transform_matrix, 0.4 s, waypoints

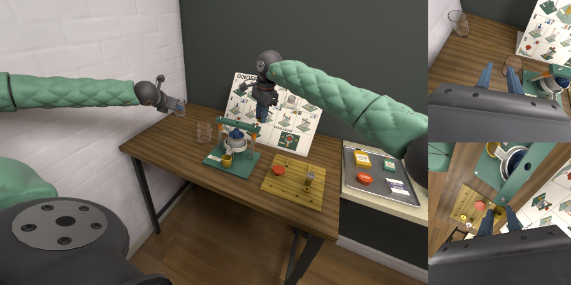R 785 385 230, 0 0 -100, 49 87 0, 27. L 641 732 221, 78 18 -60, 23 -97 0, 31. Base. Head 41 35. Camera 128 69 612, 62 53 -58, 65 -76 0
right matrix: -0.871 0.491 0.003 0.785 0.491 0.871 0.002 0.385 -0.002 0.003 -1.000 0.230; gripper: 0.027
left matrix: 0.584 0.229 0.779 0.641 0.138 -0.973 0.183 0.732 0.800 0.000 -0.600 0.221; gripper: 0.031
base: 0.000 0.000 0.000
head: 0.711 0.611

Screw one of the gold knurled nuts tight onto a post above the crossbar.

right matrix: -0.908 0.420 0.003 0.781 0.420 0.908 0.001 0.401 -0.002 0.003 -1.000 0.223; gripper: 0.021
left matrix: 0.584 0.229 0.779 0.642 0.137 -0.973 0.183 0.731 0.800 0.000 -0.600 0.221
